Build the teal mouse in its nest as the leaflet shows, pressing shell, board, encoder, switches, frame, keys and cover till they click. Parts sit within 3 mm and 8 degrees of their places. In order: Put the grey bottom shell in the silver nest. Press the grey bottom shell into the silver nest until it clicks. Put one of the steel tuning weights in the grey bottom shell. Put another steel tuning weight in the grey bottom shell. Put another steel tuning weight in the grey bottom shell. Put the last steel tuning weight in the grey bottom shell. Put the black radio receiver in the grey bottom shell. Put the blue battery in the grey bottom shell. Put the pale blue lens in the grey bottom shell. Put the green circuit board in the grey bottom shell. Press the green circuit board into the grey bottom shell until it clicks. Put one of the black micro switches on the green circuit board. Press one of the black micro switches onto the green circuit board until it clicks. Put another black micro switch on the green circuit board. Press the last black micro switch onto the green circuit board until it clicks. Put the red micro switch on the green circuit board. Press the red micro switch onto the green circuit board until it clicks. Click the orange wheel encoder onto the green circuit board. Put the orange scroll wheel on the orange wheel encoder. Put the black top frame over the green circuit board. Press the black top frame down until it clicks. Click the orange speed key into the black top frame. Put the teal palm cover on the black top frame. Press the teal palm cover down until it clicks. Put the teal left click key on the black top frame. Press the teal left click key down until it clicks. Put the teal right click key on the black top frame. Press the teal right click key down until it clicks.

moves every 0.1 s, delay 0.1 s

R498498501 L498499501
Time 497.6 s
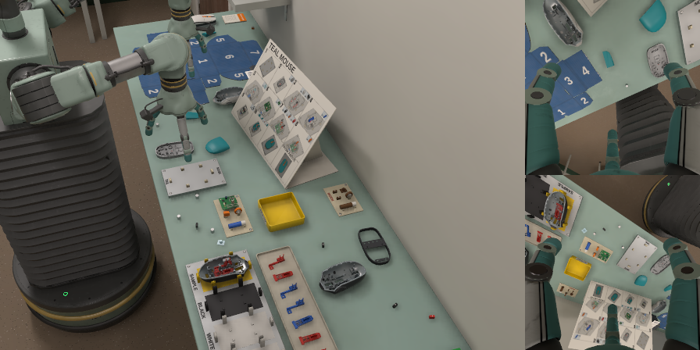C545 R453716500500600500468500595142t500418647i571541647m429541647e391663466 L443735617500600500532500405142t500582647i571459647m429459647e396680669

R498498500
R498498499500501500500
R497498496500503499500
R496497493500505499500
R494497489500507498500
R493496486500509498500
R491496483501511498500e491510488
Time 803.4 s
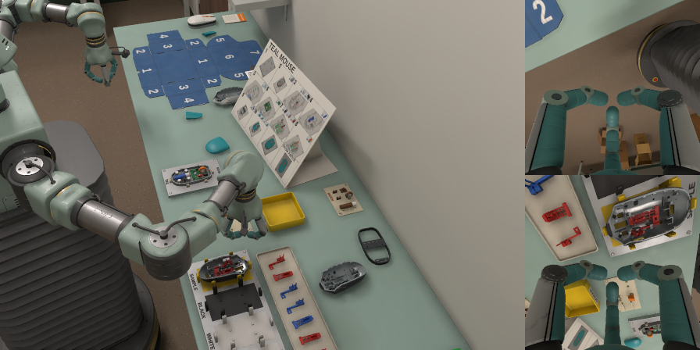C545 R496773471500600500410500543016t500483633i514508632m486508632e467714409 L366763620500600499551499414014t500515632i513492632m487493633e293704623

B484431584
B483432583
B484434580
B485437577
B485441573
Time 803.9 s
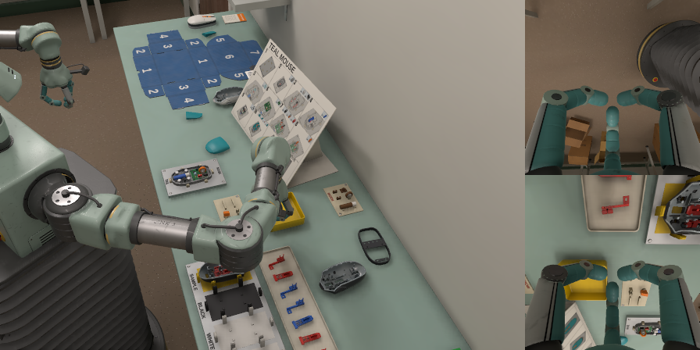C545 R510773483500600500401500517016t500483633i514508632m486508632e495714415 L343763591500600500572500431014t500515632i513492632m487493633e274704580

B486445568
B487449562
B488454557
B489460550
B490465543
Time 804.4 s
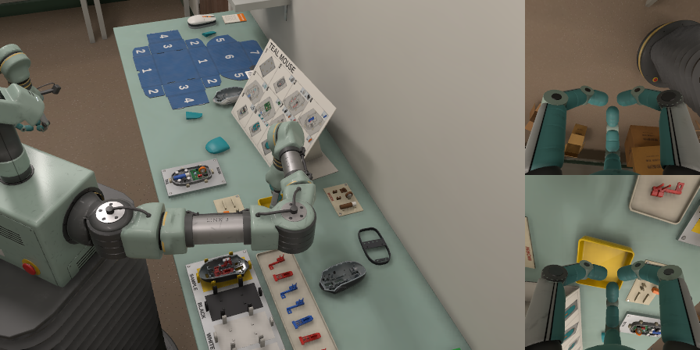C545 R519773497500600500400500492016t500483633i514508632m486508632e520714427 L331763561500600500587500451014t500515632i513492632m487493633e266704533

B492471536
B493478528
B495485519
B497491511
hold
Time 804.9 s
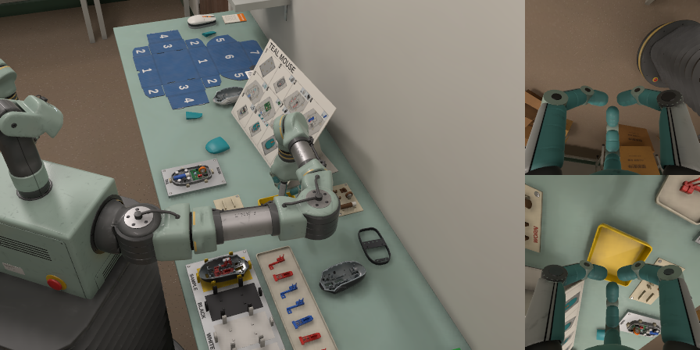C545 R522773505500600500402500480016t500483633i514508632m486508632e532714436 L328763545500600500592500462014t500515632i513492632m487493633e266704510

hold
hold
hold
hold
hold
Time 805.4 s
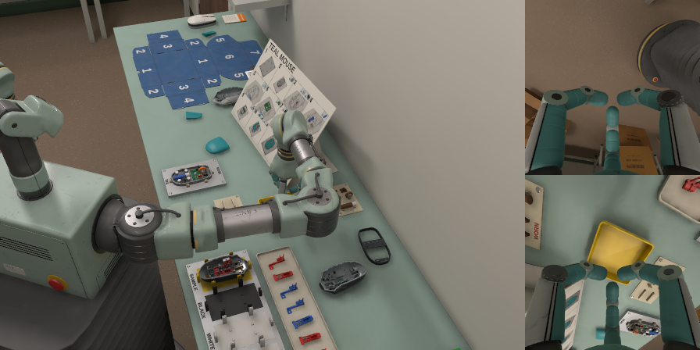C545 R521773506500600500402500479016t500483633i514508632m486508632e533714436 L327764545500600500593499462014t500515632i513492632m487493633e267704508

hold
hold
R505499497500503500500t500498499i502501500m498501500
R512499493500506500500t500490500i510505500m491506500
R526499487500513500500t500483502i517509504m484510504
R539498481500519500500t500482509i522512514m478513514
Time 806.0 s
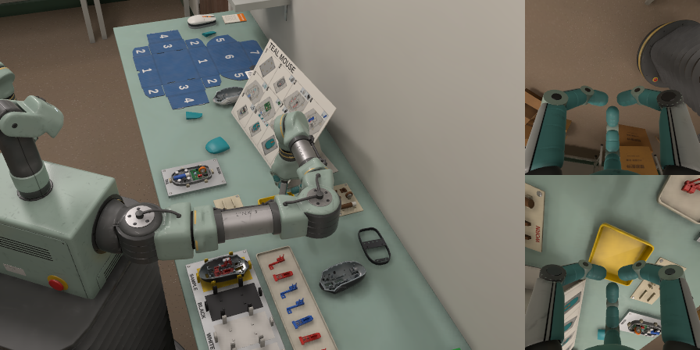C545 R524773505500600500401500483028t500477633i519511633m481511633e533714434 L327764545500600500593500462014t500515632i513492632m487493633e267704508

R554498475500527500500t500476513i522513513m478513513
R566498469500532500500t500475510i524514508m476513508
R573499466500536500500t500475505i521512502m479512502
R575499465500537500500
R576499465500537499500t500490500
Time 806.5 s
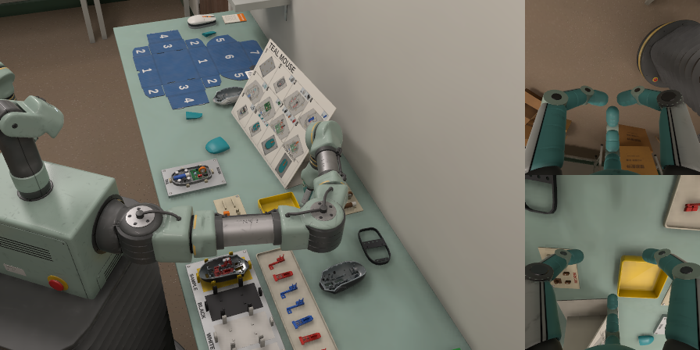C545 R545773495500600500402500518098t500444647i550529647m450529647e534715425 L327763544500600500593500462014t500515632i513492632m487493633e267704508

R574498465500536499500
R567498468500533499500
R557499472500529499500
R543502479500522499500
R529505486500515499500
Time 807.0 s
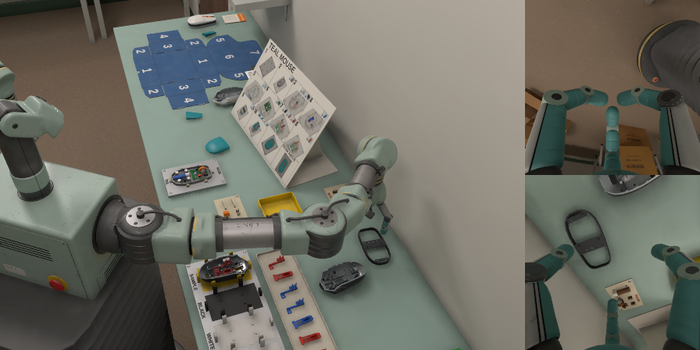C545 R576773481499600500425499566116t500434647i557533646m443533646e534715425 L327763544500600500593500462014t500515632i513492632m487493633e267704508

R515508492500508499500
R506509496
hold
R499503499
hold
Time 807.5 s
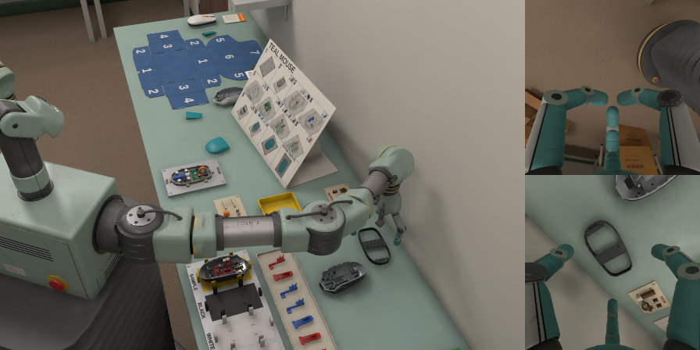C545 R582777478500600500432500573116t500434647i557533646m443533646e534716426 L327763544500600500593500462014t500515632i513492632m487493633e267704508

hold
hold
R500499499
R502501499
R504506498
R506510497
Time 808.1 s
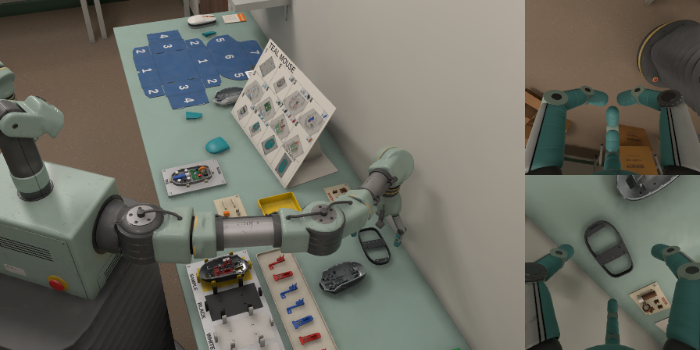C545 R582777478500600500431500573116t500434647i557533646m443533646e534717426 L327763544500600500593500462014t500515632i513492632m487493633e267704508

R506516497
R505521498
R502524499
R500525499
R499522499
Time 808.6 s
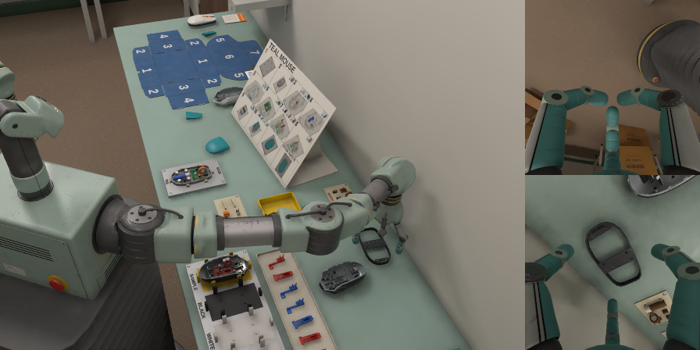C545 R584787478500600500431500573116t500434647i557533646m443533646e533720429 L327763544500600500593500462014t500515632i513492632m487493633e267704508

R499518498
R499513499
R499508499
hold
hold
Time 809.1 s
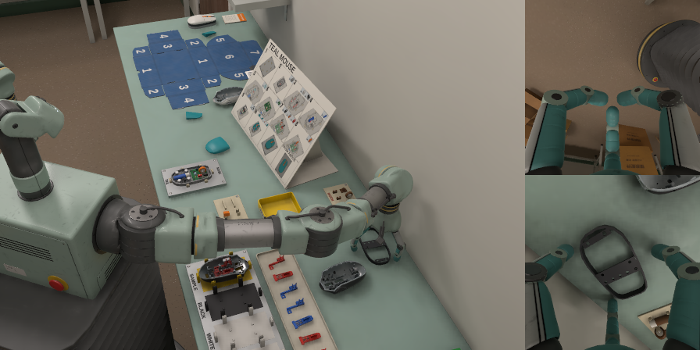C545 R584793477500600500431500573116t500434647i557533646m443533646e533723430 L327763544500600500593500462014t500515632i513492632m487493633e267704508

R499499499
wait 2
Rt500512499i482490500m508495500
Ri480489500
Rt500509500
Ri488493499
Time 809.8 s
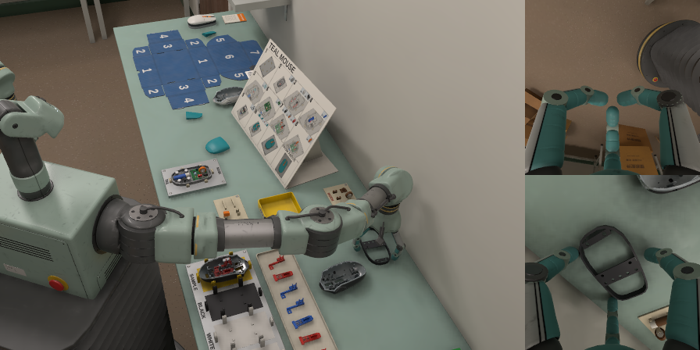C545 R584793477500600500431500573096t500443646i545526647m448530646e533723430 L327763544500600500593500462014t500515632i513492632m487493633e267704508

Rt500503500i491495500m503499501
Rt500508499i489494500m505499501
Rt500510498i488493499m507499501
Rt500511498i487492498m509499500
Ri486490497m511498500
